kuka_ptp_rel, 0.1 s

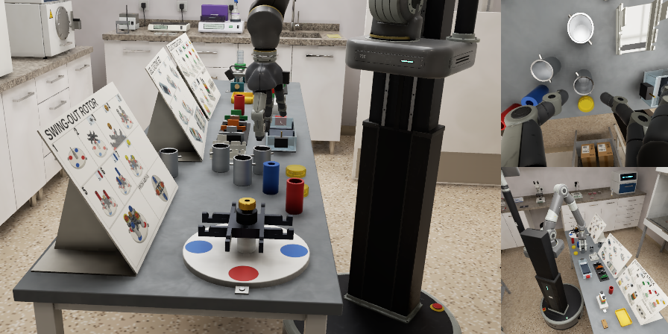R joints 13 32 -18 131 21 24 97, 399 -189 127, -1 0 -100, -92 -40 0, 56, tips 0 -41 176, 30 125 157, 0 39 178, -30 125 156. Torso joints 914. Base. Camera 1546 628 519, -75 -56 -34, -60 80 2

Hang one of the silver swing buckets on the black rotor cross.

PTP_REL {A1 0.65, A2 0.87, A3 0.74, A4 -0.13, A5 0.85, A6 -0.94, A7 -0.33}
GRIP(56.9)
